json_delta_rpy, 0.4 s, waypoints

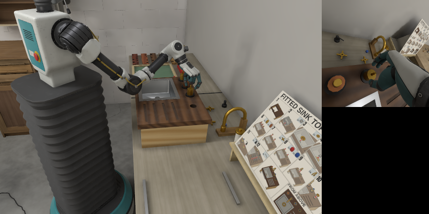R 523 -398 213, 0 1 -100, 20 -98 -1, 42, tips 12 18 124, 25 73 125, 6 76 125, -10 42 59, -22 40 54. Base. Camera -434 -1026 786, 63 56 -54, 67 -74 1

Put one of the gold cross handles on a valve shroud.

{"arm": {"position": {"x": 12.6, "y": -65.9, "z": 64.1}, "rotation": {"roll": -2.7, "pitch": 1.7, "yaw": 26.5}, "grip": 0.40, "thumb": {"thumb_x": 2.7, "thumb_y": 1.9, "thumb_z": 0.0}, "index": {"index_x": -0.4, "index_y": -0.1, "index_z": -0.1}, "middle": {"middle_x": 0.0, "middle_y": -2.7, "middle_z": 0.0}, "ring": {"ring_x": 0.0, "ring_y": -0.5, "ring_z": 4.0}, "little": {"little_x": 0.2, "little_y": -0.2, "little_z": 4.0}}, "base": {"forward": -0.2, "left": 0.0, "turn_left": 0.0}}
